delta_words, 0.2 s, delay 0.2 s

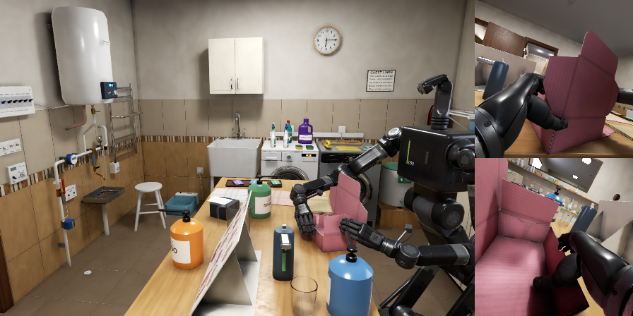R 324 642 1287, 22 86 -47, -21 -43 -88, 84, tips 30 -4 123, 21 95 125, 4 95 125, -13 96 121, -27 94 107. L 460 578 1199, -43 21 88, 72 66 19, 78, tips 16 -1 125, 21 -93 125, 4 -94 125, -12 -94 121, -27 -93 108. Base. Camera 1537, 0 23 97, 100 1 0

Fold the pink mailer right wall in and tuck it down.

R right 5 down 15 near 4 tipnear 2 tipleft 1 close 3t485503501i501499500m500499500r500500500l499503499 L left 4 down 15 away 16 tipnear 13 cw 12 tipright 1 close 4t499497500i501501500m500500500r500500500l500500500 B500500500
